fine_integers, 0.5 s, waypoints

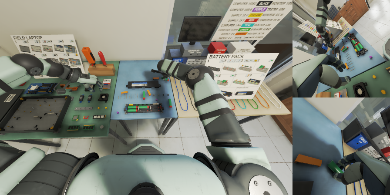R 671 -156 14, 0 0 -100, 84 -54 0, 14, tips 13 25 105, 20 51 105, 6 52 105, -8 34 52. L 447 277 165, 0 -1 -100, -34 94 0, 22, tips 13 -22 104, 20 -57 105, 5 -57 105, -8 -34 55. Base. Head 0 58. Camera 124 2 607, 53 0 -85, 0 -100 0
67132,-15577,1377,27532,15130,81,1354,1256,2515,10461,2045,5093,10532,556,5165,10513,-807,3412,5161,44723,27666,16523,5479,-30887,89,2228,1265,-2205,10439,2008,-5703,10492,520,-5682,10497,-846,-3360,5545,0,0,0,-13,10139

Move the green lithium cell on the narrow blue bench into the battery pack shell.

61518,-12191,5652,26616,16671,82,43,1358,3623,10174,1934,4485,10347,517,4816,10390,-806,3462,4854,44707,27667,16537,5479,-30884,95,2238,1242,-2207,10417,2010,-5707,10490,521,-5708,10500,-845,-3359,5555,2,-1,-1,-13,10137
